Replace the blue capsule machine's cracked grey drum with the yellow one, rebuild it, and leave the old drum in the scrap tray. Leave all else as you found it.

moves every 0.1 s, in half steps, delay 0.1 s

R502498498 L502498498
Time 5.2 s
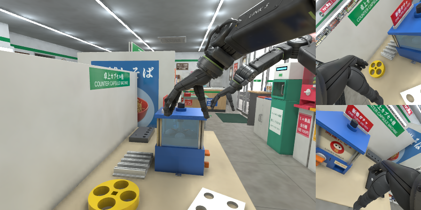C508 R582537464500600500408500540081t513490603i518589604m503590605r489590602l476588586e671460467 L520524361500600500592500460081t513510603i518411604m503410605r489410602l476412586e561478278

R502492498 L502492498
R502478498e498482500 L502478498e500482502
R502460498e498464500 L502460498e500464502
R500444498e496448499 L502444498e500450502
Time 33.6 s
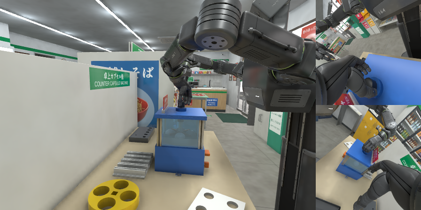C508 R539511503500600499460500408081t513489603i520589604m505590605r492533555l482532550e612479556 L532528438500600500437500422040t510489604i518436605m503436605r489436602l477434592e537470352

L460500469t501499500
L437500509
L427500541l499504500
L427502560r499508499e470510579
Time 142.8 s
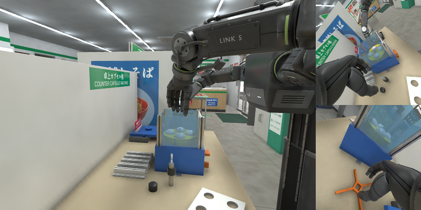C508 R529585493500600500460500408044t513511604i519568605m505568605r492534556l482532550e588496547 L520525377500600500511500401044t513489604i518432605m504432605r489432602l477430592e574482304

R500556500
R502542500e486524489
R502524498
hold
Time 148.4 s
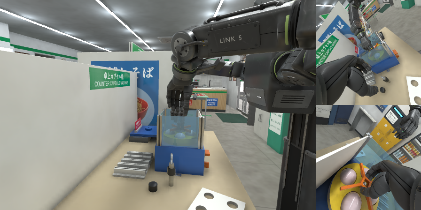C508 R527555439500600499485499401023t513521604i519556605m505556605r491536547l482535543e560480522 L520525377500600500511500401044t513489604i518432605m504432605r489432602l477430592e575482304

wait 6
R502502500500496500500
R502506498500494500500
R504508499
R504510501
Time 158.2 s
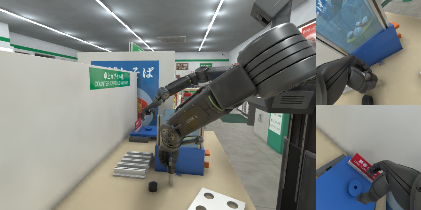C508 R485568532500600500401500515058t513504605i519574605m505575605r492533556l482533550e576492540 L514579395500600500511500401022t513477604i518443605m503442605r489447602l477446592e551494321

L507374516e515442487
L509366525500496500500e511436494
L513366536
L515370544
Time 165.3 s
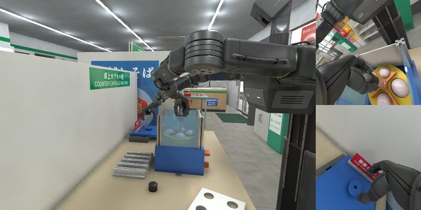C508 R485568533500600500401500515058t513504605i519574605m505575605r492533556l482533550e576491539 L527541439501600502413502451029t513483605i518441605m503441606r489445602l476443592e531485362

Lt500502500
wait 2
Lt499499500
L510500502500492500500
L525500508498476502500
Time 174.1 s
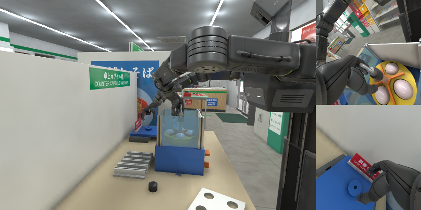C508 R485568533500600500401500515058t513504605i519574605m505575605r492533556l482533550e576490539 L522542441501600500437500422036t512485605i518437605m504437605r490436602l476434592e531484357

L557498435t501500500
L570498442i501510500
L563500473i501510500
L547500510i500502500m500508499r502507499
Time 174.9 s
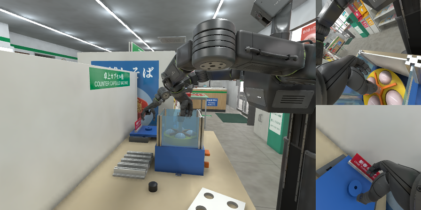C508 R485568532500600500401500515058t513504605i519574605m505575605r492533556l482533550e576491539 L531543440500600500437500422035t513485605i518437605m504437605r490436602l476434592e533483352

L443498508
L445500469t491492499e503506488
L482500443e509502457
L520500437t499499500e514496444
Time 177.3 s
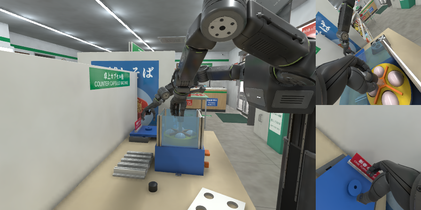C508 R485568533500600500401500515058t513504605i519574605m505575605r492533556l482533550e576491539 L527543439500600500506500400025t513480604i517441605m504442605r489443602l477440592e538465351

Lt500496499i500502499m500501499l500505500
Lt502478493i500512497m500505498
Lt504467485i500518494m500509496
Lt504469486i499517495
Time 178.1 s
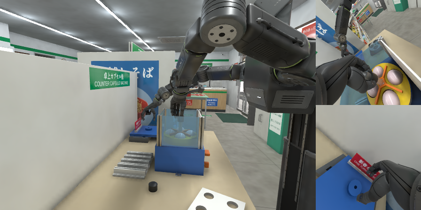C508 R485568532499600500401499515058t513504605i519574605m505575605r492533556l482533550e576491539 L527543439500600499494499400020t514476604i519443605m503444605r489448602l477446592e537468350

L504498499502596498500t504459475i498525490m501514494
L506498499502598498500i501526489
L506498499500598498500t499461476i503527489e480548555
L508498500500598500500
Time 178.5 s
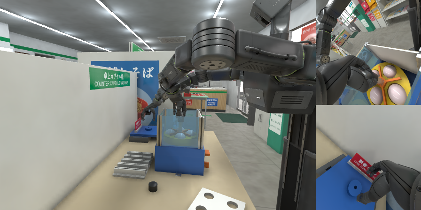C508 R485568533500600500401500515058t513504605i519574605m505575605r492533556l482533550e576491540 L526543439500600500444500417019t519474603i518442605m502445605r489448602l477446592e533482351

L509498498500586500500
L506498499500556500500t495462477i504528489
Lt492462477
L507496495498510500500
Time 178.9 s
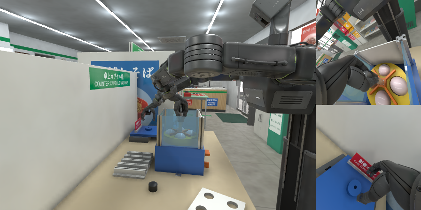C508 R485568533500600500401500515058t513504605i519574605m505575605r492533556l482533550e576491540 L526544440500600501414500449017t524473603i515442605m502446605r489448602l477446592e530487361

Lt489462477i500526489
hold
hold
R503516497500498500500
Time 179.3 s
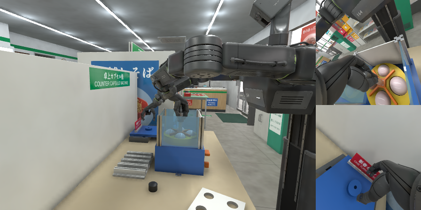C508 R485568533500600500401500515058t513504605i519574605m505575605r492533556l482533550e576491540 L526543439500600500413500451017t522474603i517443605m502446605r489448602l477446592e530488362

R503540497500496500500 Lm503514494
R503560495
R503566495500496500500
R503556495
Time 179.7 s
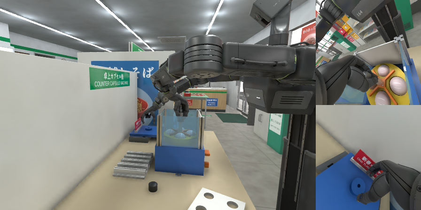C508 R485575532500600500401500514058t513504605i519574605m505575605r492533556l482533550e575494539 L526543439500600500413500451017t522474603i516443605m502445605r489448602l477446592e530488362

R504544499
R503526497
hold
hold
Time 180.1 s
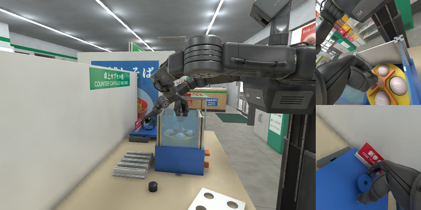C508 R485582532500600500401500513058t513504605i519574605m505575605r492533556l482533550e573499537 L526543439500600500413501450017t522474603i516443605m502445605r489448602l477446592e530488362

hold
R504496499
hold
Rt500504500i500496500m501496500 Lt493474488i501516495m502509496
Rt500510500i500490500m501490500 Lt498495499i500503500m500502500
Rt500512500i500488500m500488500 Lt500501500i499499500m500499500r500499500l500499500
Rt500511500i500488500m500488500 Lt499501500i499498500m500498500r500498500l500498500
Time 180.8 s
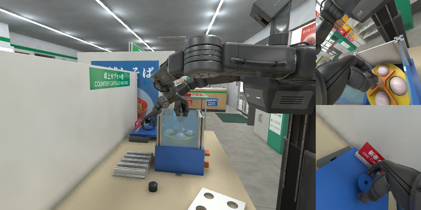C508 R485582532500600500401500513050t513508605i519570605m506570605r492533556l482533550e573499536 L526543439500600500413501451018t522475603i517442605m502445605r489448602l477446592e530488362

Rt500502500i500500499m500500499 Lt499501500i500498500m500497500r500497500l500497500
Rt501512498i499496499m500497498r500501498l500500499 Lt499501500i500497500m500497500r500497500l500497500
Rt502522496i499492498m500493497r500500497l501500498 Lt497508500i500493500m500493500r500490500l500490500
Rt502524495i499489499m499491498 Lt493514500i501489500m501490500r500489500l500488500
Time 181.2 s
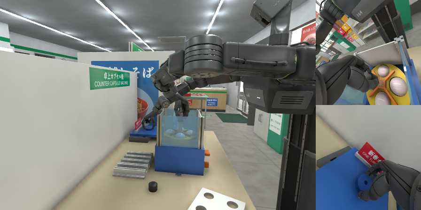C508 R485582532500600500401500513042t512511605i520566605m505565605r492534555l482533550e573499536 L527543439500600500413500451024t522478604i516440605m502442605r489445602l477443592e530487362

Rt502524494i499485498m499488497r500500498l501500498 Lt492512500i501493500r500490500l500490500
Rt502518496i499488498m500490498r500500498l501500498 Lt494506501i501498500m501496500r500494500l500495499
Rt502519496i499488498r500500498 Lt497500501
Rt502517497i499489498m500491498r500500498l500500498
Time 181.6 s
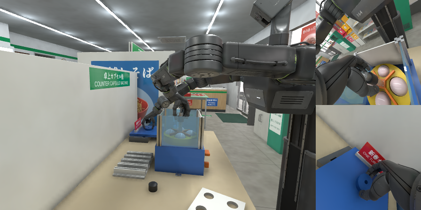C508 R485582532500600500401500513039t512513604i520566605m505565605r492534552l483533547e573500536 L527543439500600500413500451046t514490604i517431605m503432606r489433602l477431592e530487362

R503490497m500492498r500500498l500500498 Lt499499500
R503470495r500500498
R507444485e508466510 L502488498
R518418465t502520496i498489498m500491498r500501498l500501499 L503464497e502474498
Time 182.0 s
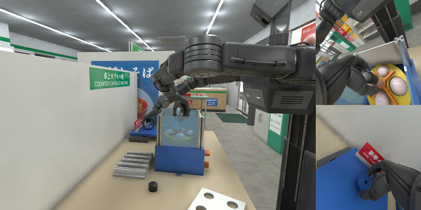C508 R485580532500600500401500513040t513513604i520565605m505564605r492533549l482533545e573499537 L527543439500600499413500451044t513489605i517432605m503432606r489432602l477431591e530487362

R527400442t502523495i498487498m500490497 L503436497e503450505
R534392430t502525494i498486497m500489497l500501499 L503410497e508434502
R536388422r500501499l500501499 L498398489500494500500e510438494
R536388422 L487400468500480500500e516446465
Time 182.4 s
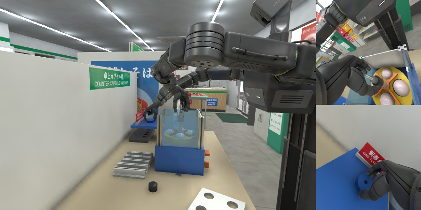C508 R489565524500600500401500513039t513513604i520565605m505564605r492534548l482534544e577490541 L527532439500600500413500451045t513489605i517432605m503432606r489432602l477431591e531481362

R536388422 L470418442500464500500e522460435
R536388420500502500500 L452450410500456500500e528478412
R537388418r499501499 L440482391500454500500e532498403
R536388420 L436512381500452500500e534514403
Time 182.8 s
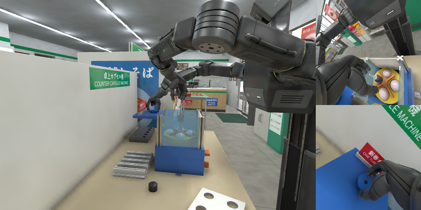C508 R495547511499600500401499514039t513513604i520565605m505564605r492535547l482535543e582481543 L521520429500600500424500435045t513489605i517432605m503432606r489432602l477431591e534473353

R536388420 L437538386500452500500e534528409
R537392418 L442562393500452500500e531532423
R540396413 L447582404500452502500e529540433
R543406407 L453598414498454502500e527550442
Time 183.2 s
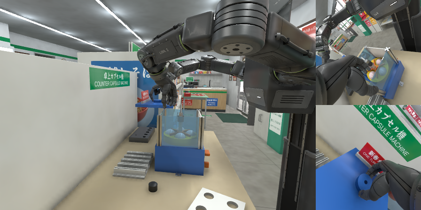C508 R501529498499600500401499514039t513513604i520565605m505564605r491536547l482535543e583473542 L510527411501600500445501416045t513489605i517432605m503432606r489432602l477431591e540476337

R547416400 L460608422498454502500e525556450
R548430392 L461612428500454500500e521554462
R552442385e468438448 L464614433500454502500
R555456379e468424433 L468620440500454502500
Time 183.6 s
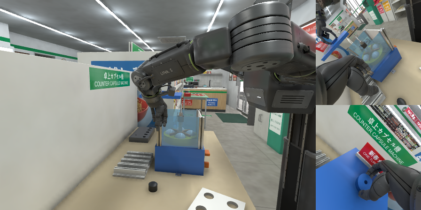C508 R508515481499600500401499514039t513513604i520565605m505564605r491536547l482535543e581465538 L503545397501600500470500405045t513489605i517432605m503432606r489432602l477431591e545485327

R556470377e469416419 L474624449500454502500
R558484376e467420409 L482628461500454502500
R558494376e469424399 L488622473500456502500
R558496376e468436395 L495602487500464502500
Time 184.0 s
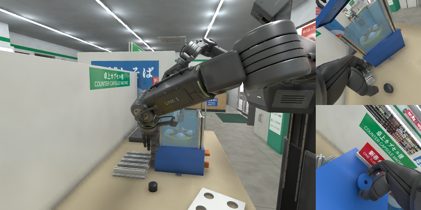C508 R517511460499600500401499514039t513513604i520565605m505564605r491536547l482535543e576451525 L498566389501600500497500400045t513489605i517432605m503432606r489432602l477431591e548493324

R554506385e475440390 L499572496500476502500
R545526408498502500500e475458400 L502538500500488502500
R532542437e474482423 L502514502
R519546467e475502456
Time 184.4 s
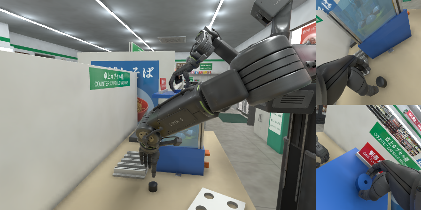C508 R525513442499600501401499515039t513513604i520565605m505564605r491536547l482535543e571441507 L497578387500600500511500401045t513489605i517432605m503432606r489432602l477431591e548498324

R509540488e478512479
R504532499e482514490
R503524503e487512495
R503514503
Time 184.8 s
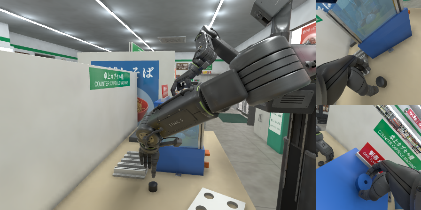C508 R527521439500600500401500515039t513513604i520565605m505564605r491536547l482535543e568441501 L497579387500600500511500401045t513489605i517432605m503432606r489432602l477431591e548498324

hold
hold
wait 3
R503496503 L503498505
R503496505
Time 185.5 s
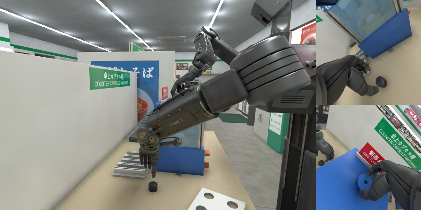C508 R527522439500600500401500515039t513513604i520565605m505564605r491536547l482535543e567442501 L497579387500600500511500401045t513489605i517432605m503432606r489432602l477431591e548498324

hold
hold
Rt501525494
hold
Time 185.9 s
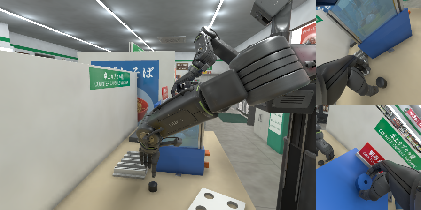C508 R527522439500600500401500515039t513513604i520565605m505564605r491536547l482535543e567442501 L497579388500600500511500401045t513489605i517432605m503432606r489432602l477431591e548498324

hold
hold
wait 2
R503500505500496502500
R503504507500494502500
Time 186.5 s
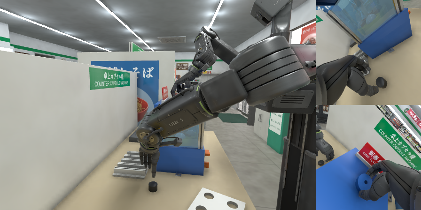C508 R527522439500600500401500515039t512513604i520565605m505564605r491536547l482535543e567442501 L497579388500600500511500401045t513489605i517432605m503432606r489432602l477431591e548498324

R503508507500494502500
R503508505
R503508503
R504508501
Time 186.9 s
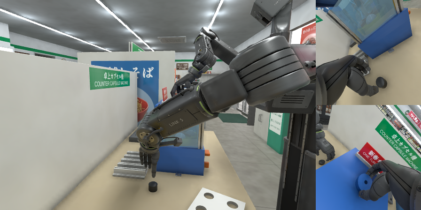C508 R527523440499600500401499512039t512513604i520565605m505564605r491536547l482535543e567443502 L497579388500600500511500401045t513489605i517432605m503432606r489432602l477431591e548498324

hold
R502502500
hold
hold
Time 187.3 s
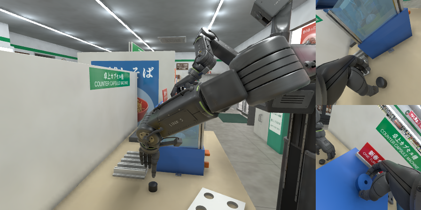C508 R527525440499600500401499512039t512513604i520565605m505564605r491536547l482535543e566444502 L497579388500600500511500401045t513489605i517432605m503432606r489432602l477431591e548498324

hold
R503510503
R503524503
R503532503 L502498502
R502530500
